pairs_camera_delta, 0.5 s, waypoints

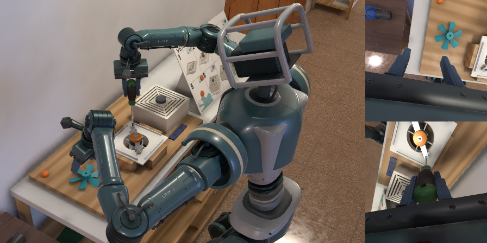R -176 -102 1643, -4 76 64, -98 8 -16, 31. L -293 120 1395, -37 58 73, 53 -52 67, 60. Base. Camera 1220, 6 -77 -63

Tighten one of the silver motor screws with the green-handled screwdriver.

R: position x=+0 y=+3 z=+0 rotation rx=+3.2 ry=-50.2 rz=-42.3 grip=-6 | base forward=+0 left=+0 turn_left=+0.0
